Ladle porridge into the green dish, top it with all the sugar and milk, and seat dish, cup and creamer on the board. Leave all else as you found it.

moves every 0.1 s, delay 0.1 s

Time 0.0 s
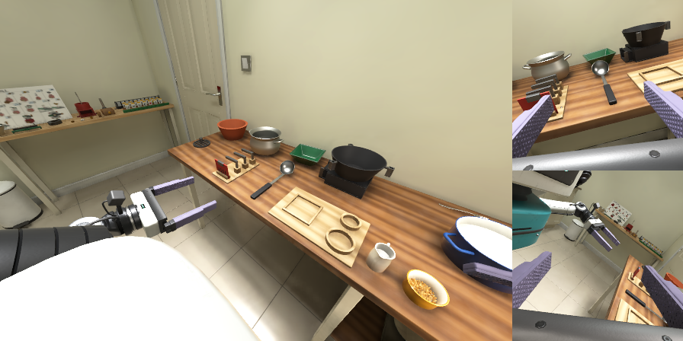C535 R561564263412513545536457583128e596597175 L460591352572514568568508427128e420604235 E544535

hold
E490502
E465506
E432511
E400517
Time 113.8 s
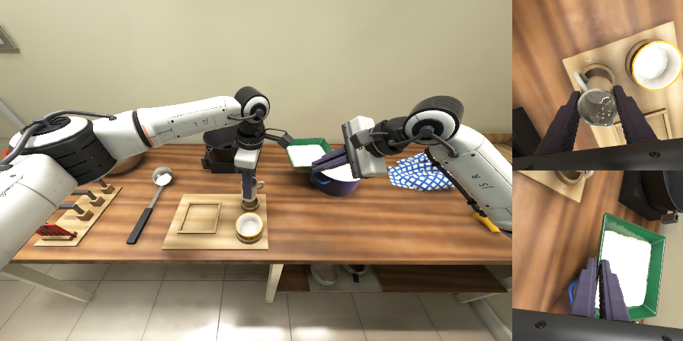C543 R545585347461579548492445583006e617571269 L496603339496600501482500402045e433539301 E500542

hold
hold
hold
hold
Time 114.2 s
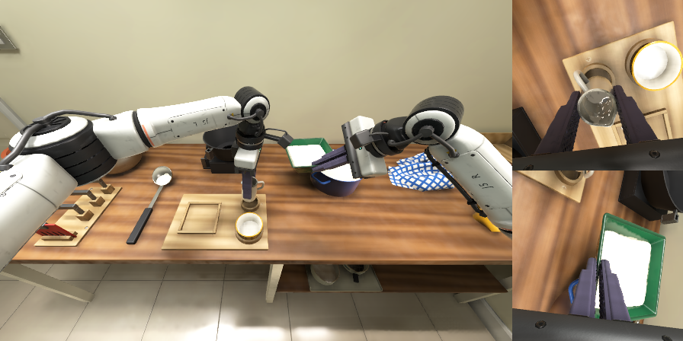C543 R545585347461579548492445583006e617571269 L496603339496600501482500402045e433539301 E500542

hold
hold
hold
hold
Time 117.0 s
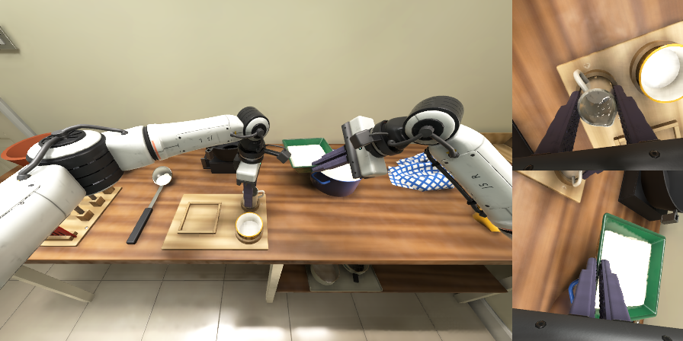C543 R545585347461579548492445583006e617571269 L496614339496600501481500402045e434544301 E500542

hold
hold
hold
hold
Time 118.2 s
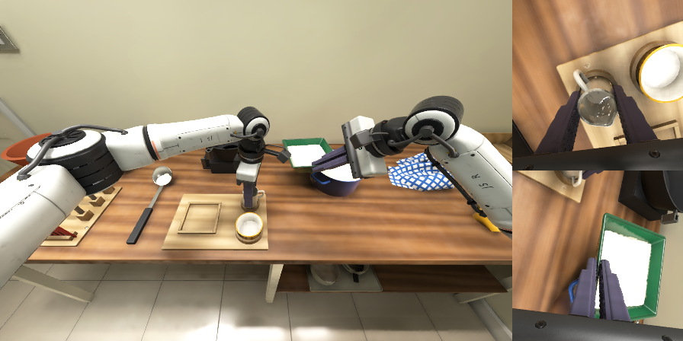C543 R545585347461579548492445583006e617571269 L496614339496600501481500402045e434544301 E500542

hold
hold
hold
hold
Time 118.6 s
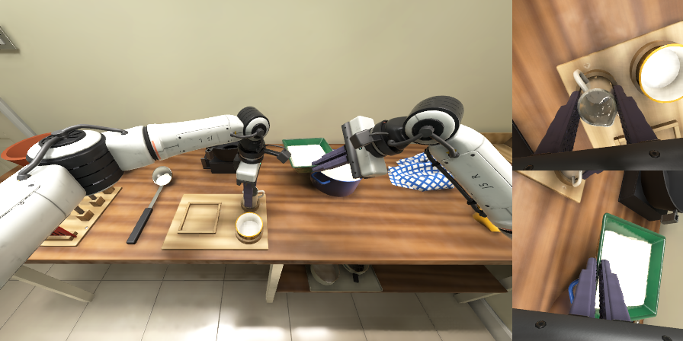C543 R545585347461579548492445583006e617571269 L496614339496600501481500402045e434544301 E500542

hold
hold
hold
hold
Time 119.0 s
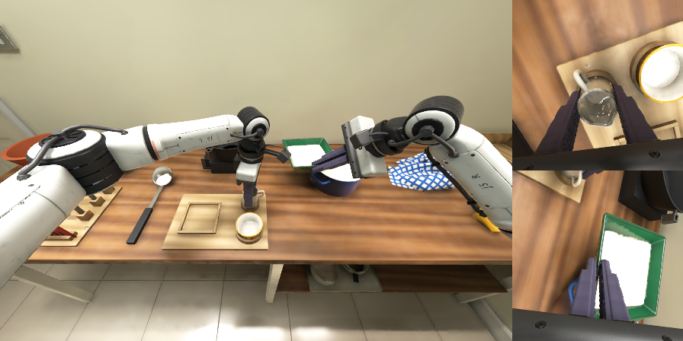C543 R545585347461579548492445583006e617571269 L496614339496600501481500402045e434544301 E500542

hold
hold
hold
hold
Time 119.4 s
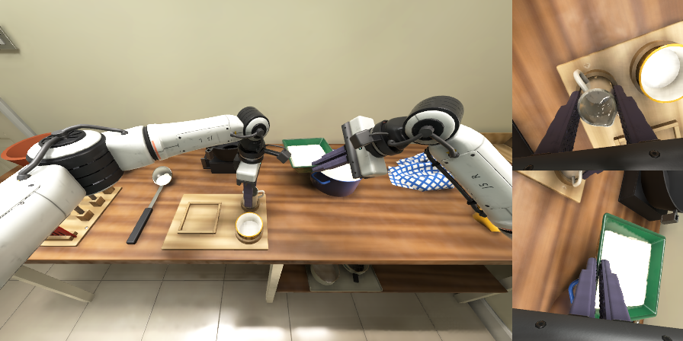C543 R545585347461579548492445583006e617571269 L496614339496600501481500402045e434544301 E500542

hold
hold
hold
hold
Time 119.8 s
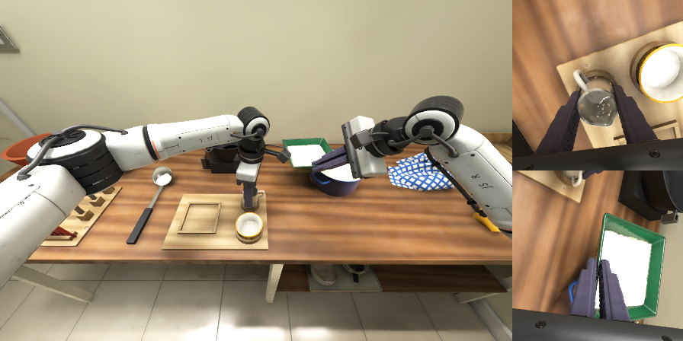C543 R545585347461579548492445583006e617571269 L496614339496600501481500402045e434544301 E500542

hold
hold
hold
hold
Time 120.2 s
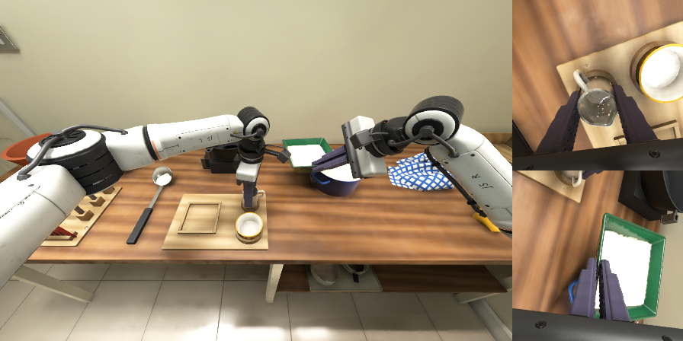C543 R545585347461579548492445583006e617571269 L496614339496600501481500402045e434544301 E500542

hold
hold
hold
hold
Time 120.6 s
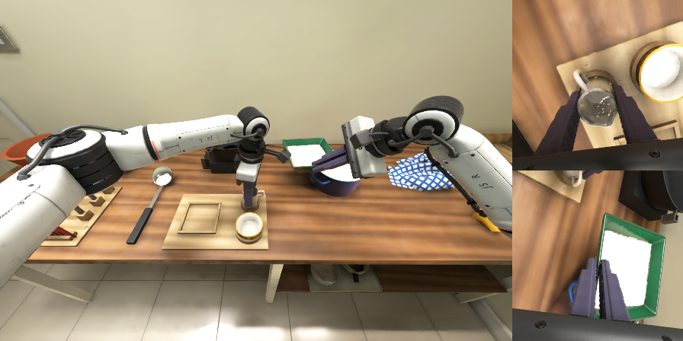C543 R545585347461579548492445583006e617571269 L496614339496600501481500402045e434544301 E500542

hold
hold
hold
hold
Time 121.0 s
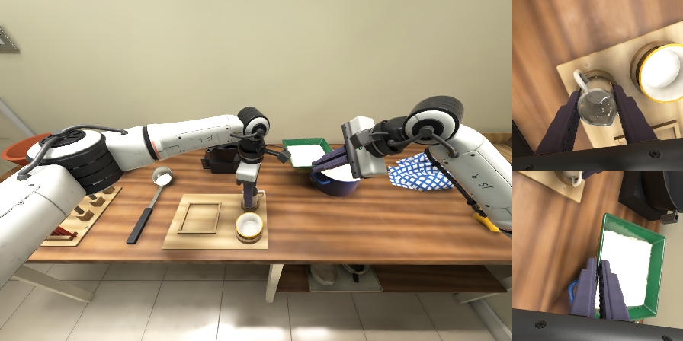C543 R545585347461579548492445583006e617571269 L496614339496600501481500402045e434544301 E500542

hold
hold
L500499500500500500500
hold
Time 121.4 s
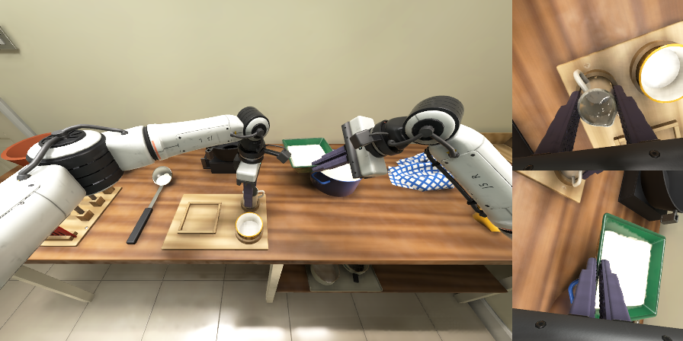C543 R545585347461579548492445583006e617571269 L496614339496600501481500402045e434544301 E500542

hold
hold
L500500499500500500520
hold
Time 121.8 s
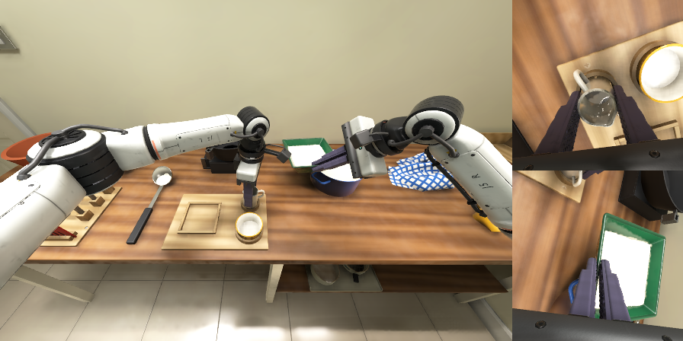C543 R545585347461579548492445583006e617571269 L496614339496600501481500402045e434544301 E500542

hold
hold
hold
R496497499502499500500 L499497500
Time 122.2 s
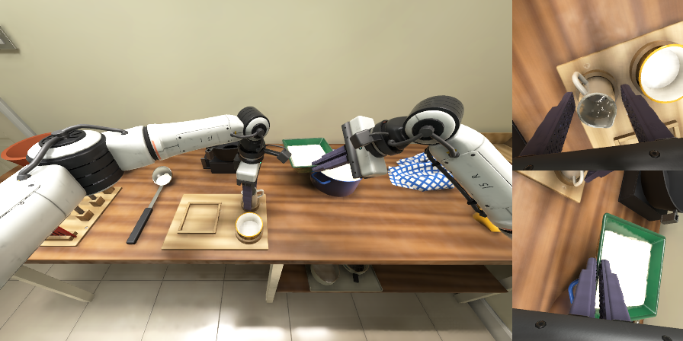C543 R545585347461579548492445583006e617571269 L496614339496600501481500402065e434544301 E500542

R491497499502497500500 L499492500
R482496499502493500500 L499483499
R474495498502490500500 L499474498
R466494496502486501500 L493468496
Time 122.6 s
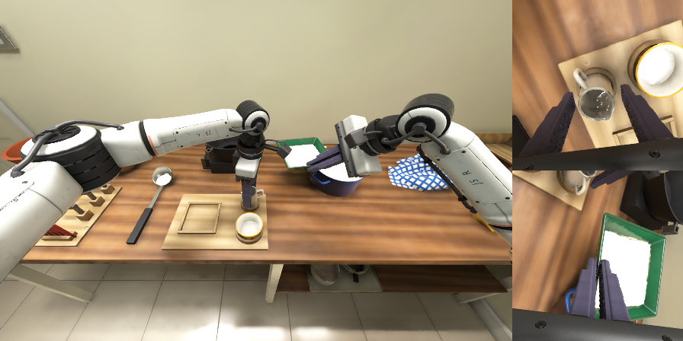C543 R540585347458579545486446583006e615571271 L496609339496600501481500402065e433542301 E500542

R461493496502484501500 L485468492
R459493495502483501500 L473475488
R460493494503484501500 L463483484
R462493492503484501500 L456492480
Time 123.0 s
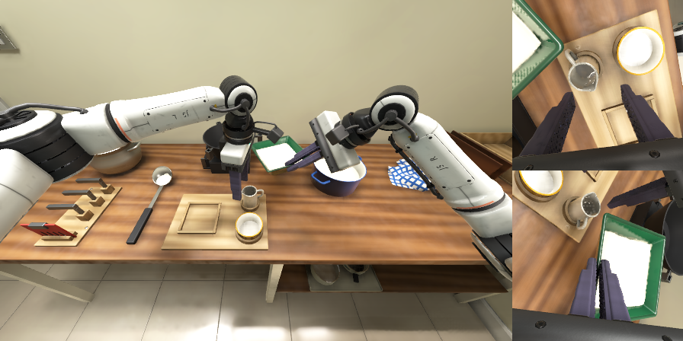C543 R523584345448579533466446577006e607570280 L487597335496600502481501402065e426536300 E500542

R463493491502483500500 L453498478
R465493491502483501500 L451501478499500501500
R466494491502483501500e474499515 L450503478
R468495491502484501500 L450503478
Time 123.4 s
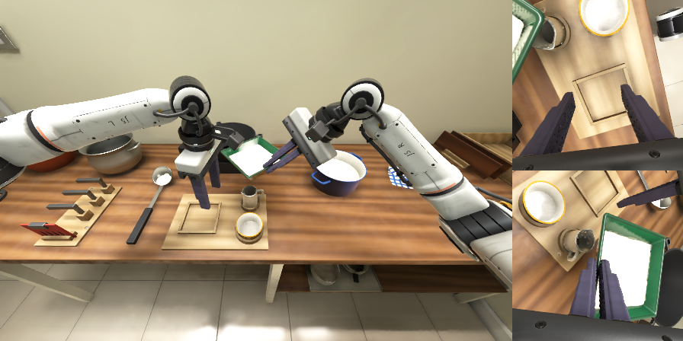C543 R507582341442579519447446566006e597569287 L467596326496600502481501402065e406536293 E500542

R469496490502484502500 L450503478
R474499490502485502500 L450503477
R478500491502487502500 L450504477
R484500494502490501500 L450503478
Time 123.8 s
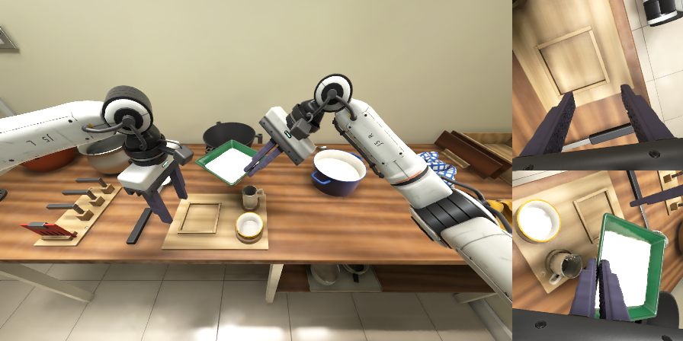C543 R495582337439579504433446551006e586568293 L445597316496600501481500402065e386538279 E500542

R490500496501494502500 L451503479
R495498498501497502500 L454502480
L459502481
R500497500501500502500 L469502486
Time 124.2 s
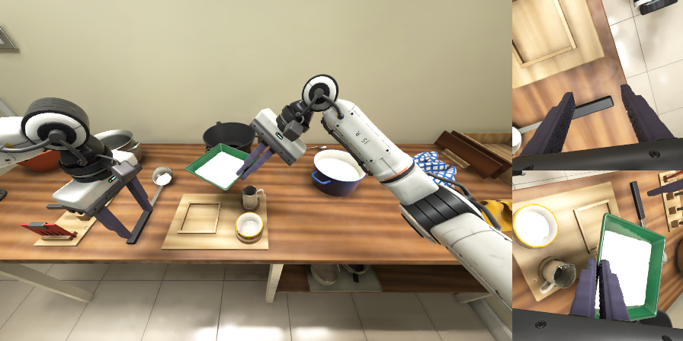C543 R491582335439579499429446544006e582567294 L425598307496600501481500402065e372539260 E500542

L480501491
R501498500500500503500 L490500496
L496500498
hold
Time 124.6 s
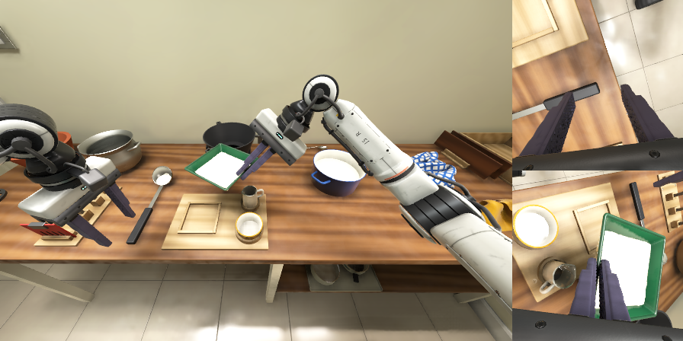C543 R491583335438579498429446545006e582567294 L417599304496600501481500402065e368539250 E500542

hold
hold
hold
hold
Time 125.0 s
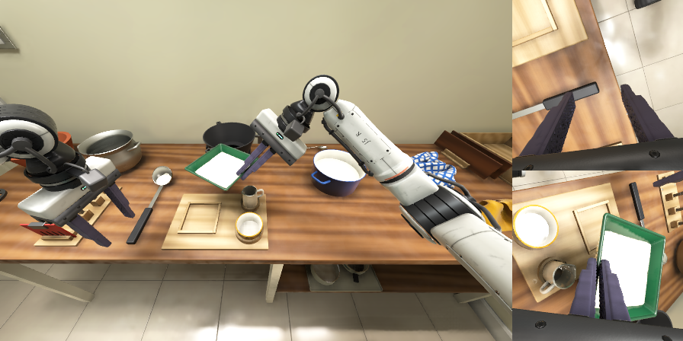C543 R491583335438579499429446545006e582567294 L417599304495600501481500402065e368539250 E500542

hold
hold
hold
hold
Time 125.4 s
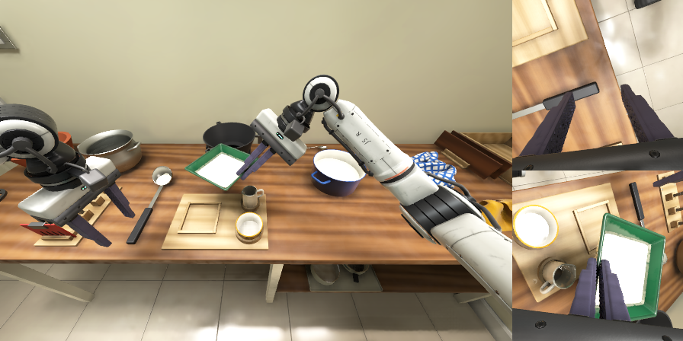C543 R491583335438579499429446545006e582567294 L417599304495600501481500402065e368539250 E500542

hold
R498499499501498502500
R496501498501496502500
R493504496501493502500
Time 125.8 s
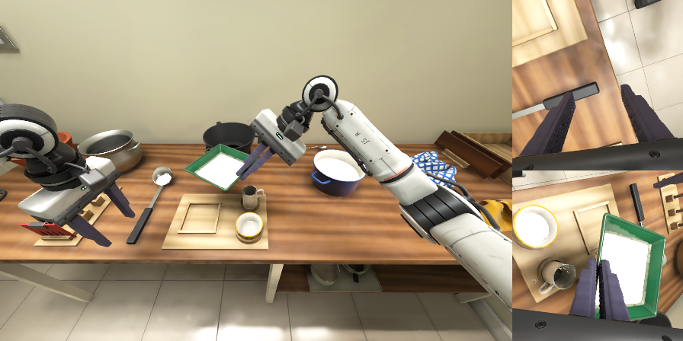C543 R490583335438579497428445544006e582567294 L417599304495600501481500402065e368539250 E500542

R490508494501490501500
R487513492501487501500
R484516491502485502500
R483518491502484502500
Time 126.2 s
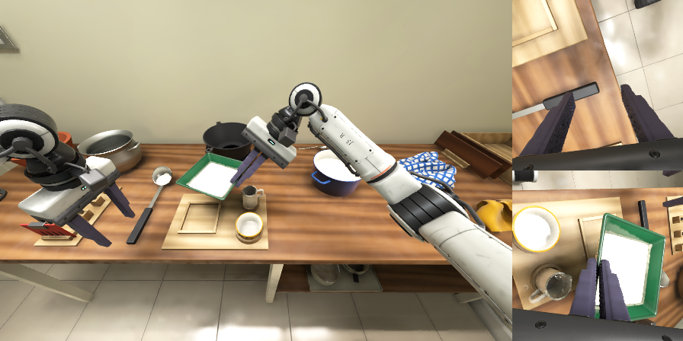C543 R486588332440579487422446531006e577568295 L417599304495600501481500402065e368539250 E500542

R482518490501484502500
R482517491501484502500
R483516492501485502500
R486514494501488502500
